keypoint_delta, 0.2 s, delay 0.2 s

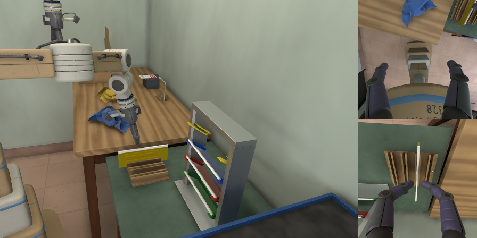R -124 486 784, 20 98 8, -37 0 93, 16, tips 0 -16 146, 0 16 147. L -442 220 935, 0 100 0, 60 0 -80, 126, tips 0 75 146, 0 -74 147. Base. Camera 574, 4 44 90, 100 -8 0

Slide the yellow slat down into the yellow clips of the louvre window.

R506509502498501503502501495i500501500 L500500500 B500500500
